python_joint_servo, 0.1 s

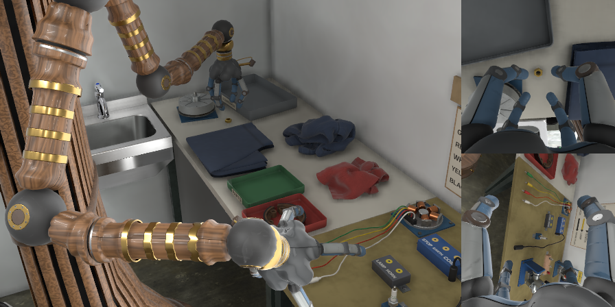R joints -49 -34 79 106 78 -82 -12, 461 -478 205, 48 55 -68, 88 -31 37, 195, tips 0 -110 179, 109 0 179, 0 109 179, -109 0 179. L joints 31 11 19 91 -4 -102 93, 444 633 86, 0 0 -100, 81 -59 0, 70, tips 0 50 179, 40 0 179, 0 -39 179, -40 0 179. Torso joints 580. Base. Camera 219 -1336 962, 10 87 -49, 99 -14 -5
right.servo_j([-0.847, -0.588, 1.373, 1.852, 1.358, -1.429, -0.215])
right.gripper.move(0.195)
right.move_thumb(0.000, -0.110, 0.179)
right.move_index(0.109, 0.000, 0.179)
right.move_middle(0.000, 0.109, 0.179)
right.move_ring(-0.109, 0.000, 0.179)
left.servo_j([0.545, 0.190, 0.333, 1.594, -0.062, -1.773, 1.630])
left.gripper.move(0.070)
left.move_thumb(0.000, 0.050, 0.179)
left.move_index(0.040, 0.000, 0.179)
left.move_middle(0.000, -0.039, 0.179)
left.move_ring(-0.040, 0.000, 0.179)
torso.move(0.580)
base.move(0.000, 0.000, 0.000)

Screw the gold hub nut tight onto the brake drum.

left.servo_j([0.544, 0.187, 0.334, 1.577, -0.061, -1.752, 1.631])
left.gripper.move(0.053)
left.move_thumb(0.000, 0.037, 0.179)
left.move_index(0.032, 0.000, 0.179)
left.move_middle(0.000, -0.034, 0.179)
left.move_ring(-0.032, 0.000, 0.179)
